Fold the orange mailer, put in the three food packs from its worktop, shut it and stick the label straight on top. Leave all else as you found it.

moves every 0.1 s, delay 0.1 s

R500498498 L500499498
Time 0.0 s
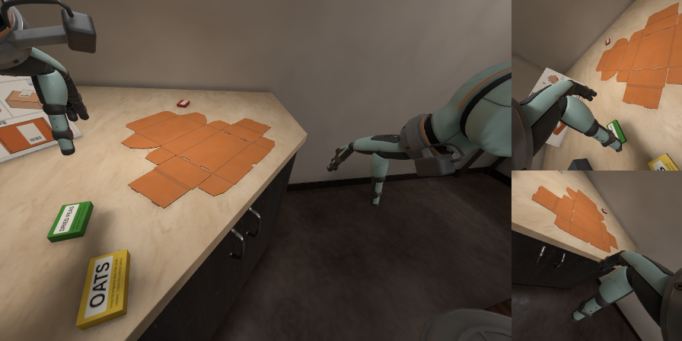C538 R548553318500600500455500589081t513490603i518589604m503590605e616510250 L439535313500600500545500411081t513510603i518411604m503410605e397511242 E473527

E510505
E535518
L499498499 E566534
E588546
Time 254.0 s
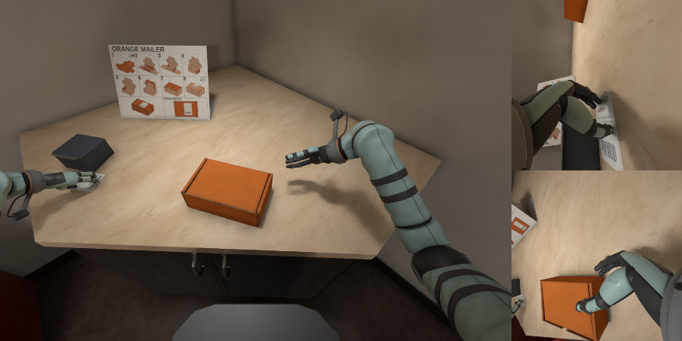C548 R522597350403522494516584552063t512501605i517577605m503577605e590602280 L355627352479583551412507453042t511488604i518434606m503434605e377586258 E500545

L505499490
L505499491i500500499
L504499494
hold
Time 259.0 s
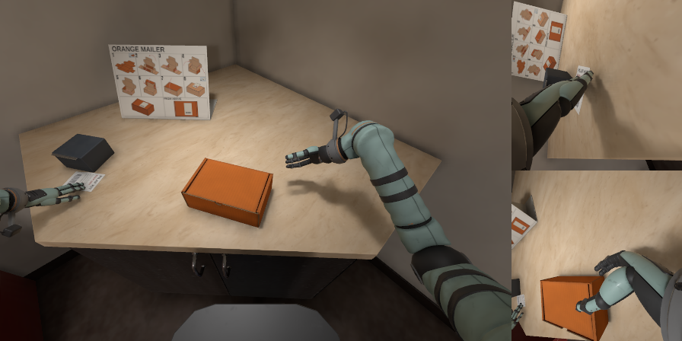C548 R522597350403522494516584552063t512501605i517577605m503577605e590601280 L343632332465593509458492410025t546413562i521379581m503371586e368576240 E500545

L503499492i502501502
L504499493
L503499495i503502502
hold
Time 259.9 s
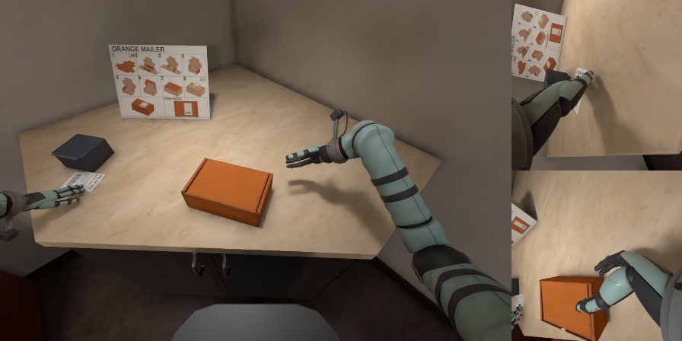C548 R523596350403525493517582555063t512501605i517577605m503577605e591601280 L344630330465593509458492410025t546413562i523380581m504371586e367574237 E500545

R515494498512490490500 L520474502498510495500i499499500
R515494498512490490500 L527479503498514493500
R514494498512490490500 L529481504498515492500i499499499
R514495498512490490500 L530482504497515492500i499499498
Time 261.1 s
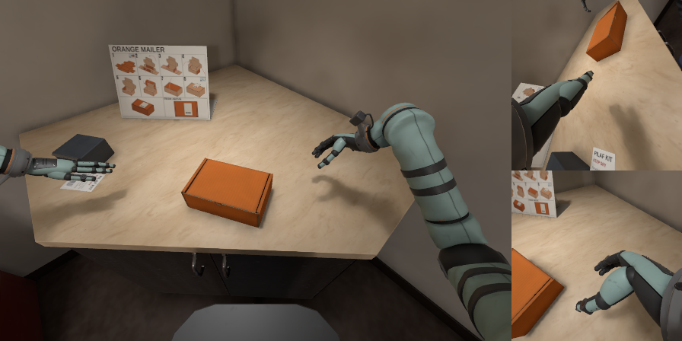C548 R542593348434573481508531595063t512501605i517577605m503577605e599595279 L380605335502600509413506451025t546413562i522379581m504371586e367567250 E500545

R514495497511490491500e502502497 L528483504497514493500
R514496497512490490500 L518489502499508495500
R513495497512490490500 L506496500500503498500
R513494496512491490500 L501498498
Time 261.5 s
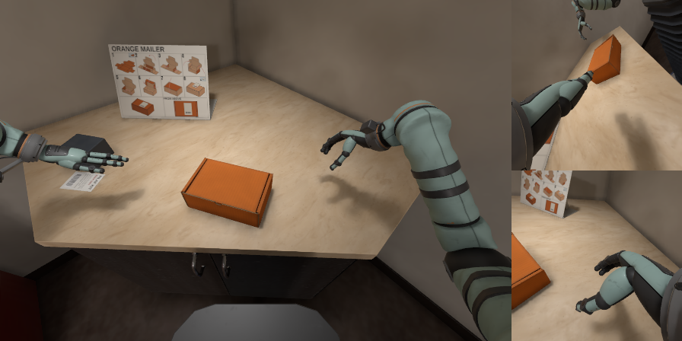C548 R548591347448584487496513599063t512501605i517577605m503577605e601595277 L391599337513599505406514469025t546413562i522379581m504371586e369567258 E500545

R513495496512491490500
R513496496512490491500
R514495497512490491500
R514496497511490490500e500505494
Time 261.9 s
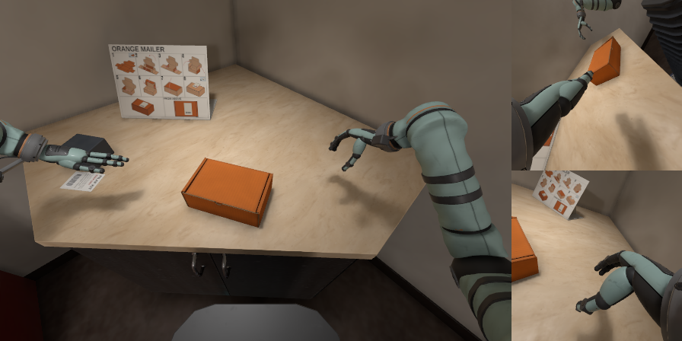C548 R555590347463593497482496598063t512501605i517577605m503577605e603596275 L391599337513599505406514469025t546413562i522379581m504371586e370567259 E500545

R514496496511490490500
R514496496512490490500
R514496496512490490500
R513495496512490490500
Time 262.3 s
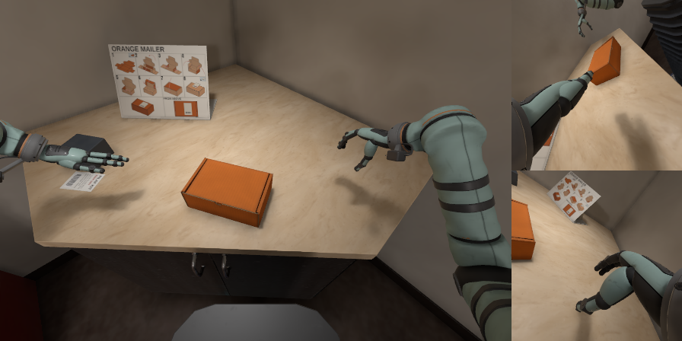C548 R561589346477597510465483592063t512501605i517577605m503577605e604598271 L391599337513599504406514469025t546413562i522379581m504371586e369567259 E500545

R513496496511491491500
R508498497506495495500
hold
hold
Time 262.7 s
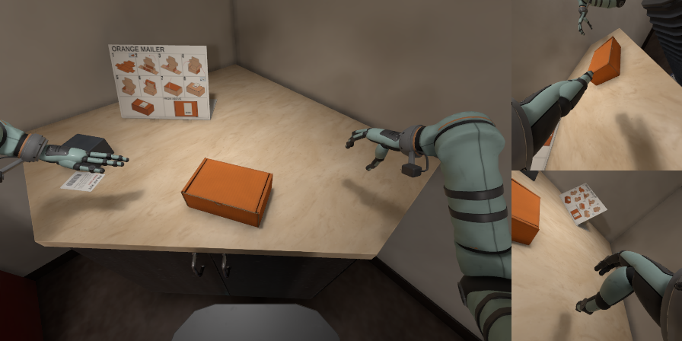C548 R566587346487597522452475584063t512501605i517577605m503577605e605600267 L391599337513599505406514469025t546413562i522379581m504371586e369567259 E500545

R500499499500500500500
R501498499
B500503499
B499511496
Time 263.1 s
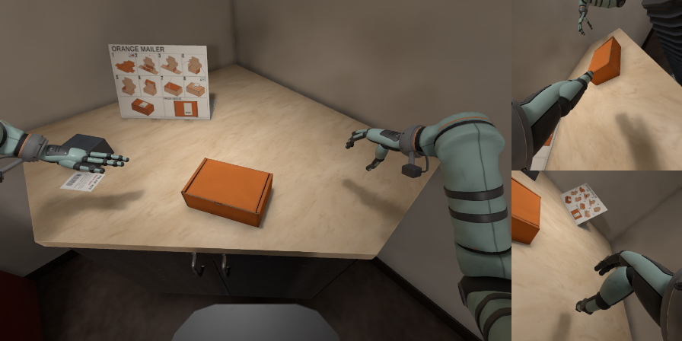C548 R566587346487597522452475584063t512501605i517577605m503577605e605600267 L391599337513599505406514469025t546413562i522379581m504371586e369567259 E500545

B498522492
B498533488
B498544484
B497552481
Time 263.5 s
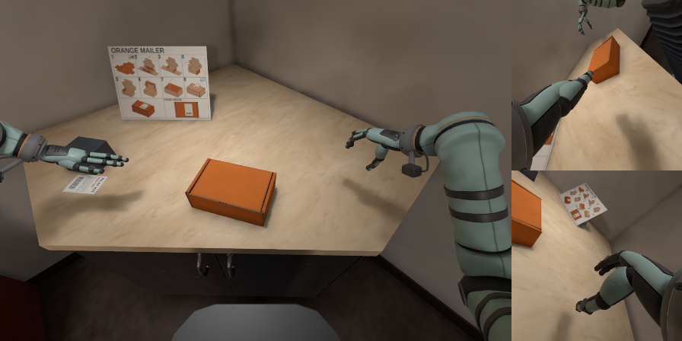C548 R565588346487597522452474584063t512501605i517577605m503577605e600600267 L390598337513599505406513469025t546413562i522379581m504371586e364567260 E500545

B497558479
B497562478
B497564477
B497563477
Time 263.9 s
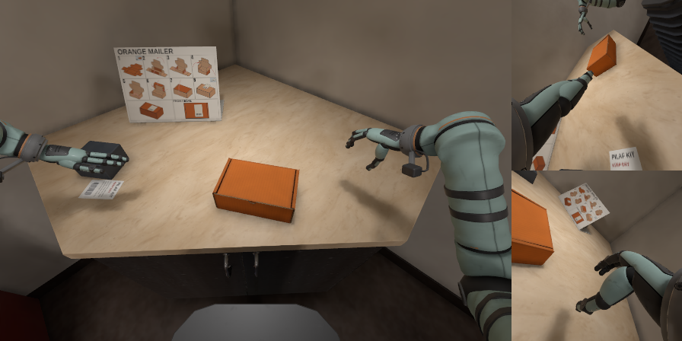C548 R566587346487597522452475584063t512501605i517577605m503577605e605600268 L391599337513599505406514469025t546413562i522379581m504371586e369567259 E500545

B497560478
B497556480
B497549483
B497539486
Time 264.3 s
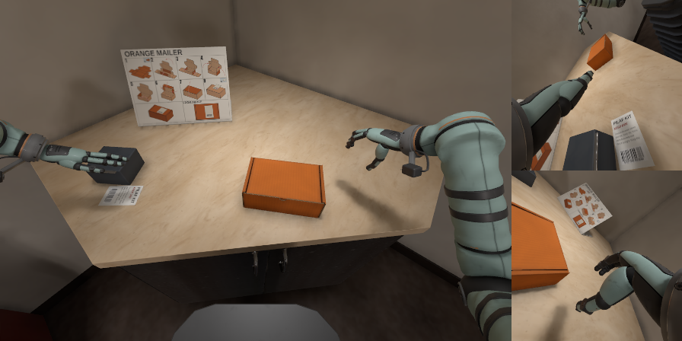C548 R567587346487597522452475584063t512501605i517577605m503577605e606600268 L391599337514599505406514469025t546413562i522379581m504371586e370567259 E500545

R504500499 B498529489
B499518493
hold
hold
